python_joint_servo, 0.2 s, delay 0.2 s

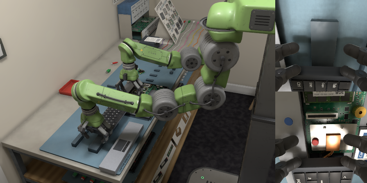R joints -23 8 53 50 133 139 -28, 528 21 909, -1 11 -99, -100 0 1, 61, tips 18 -38 139, 18 38 139, -18 37 139, -18 -38 139. L joints 23 6 54 51 123 151 -83, 525 358 911, 0 -10 -100, 100 0 0, 60, tips 18 38 138, 18 -38 139, -18 -38 138, -18 37 138. Torso joints 715. Base. Camera -37 1088 1726, 36 -75 -55, -91 -40 -6
right.servo_j([-0.402, 0.139, 0.926, 0.871, 2.319, 2.430, -0.494])
right.gripper.move(0.061)
right.move_thumb(0.018, -0.038, 0.139)
right.move_index(0.018, 0.038, 0.139)
right.move_middle(-0.018, 0.037, 0.139)
right.move_ring(-0.018, -0.038, 0.139)
left.servo_j([0.394, 0.111, 0.950, 0.888, 2.153, 2.628, -1.442])
left.gripper.move(0.060)
left.move_thumb(0.018, 0.038, 0.138)
left.move_index(0.018, -0.038, 0.139)
left.move_middle(-0.018, -0.038, 0.138)
left.move_ring(-0.018, 0.037, 0.138)
torso.move(0.715)
base.move(0.000, 0.000, 0.000)

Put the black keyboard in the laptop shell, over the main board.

right.servo_j([-0.274, -0.033, 1.059, 0.936, 2.282, 2.499, -0.665])
right.gripper.move(0.060)
right.move_middle(-0.018, 0.038, 0.139)
left.servo_j([0.242, -0.031, 1.022, 0.990, 2.117, 2.702, -1.338])
left.move_thumb(0.018, 0.038, 0.139)
left.move_middle(-0.018, -0.039, 0.139)
left.move_ring(-0.018, 0.039, 0.139)
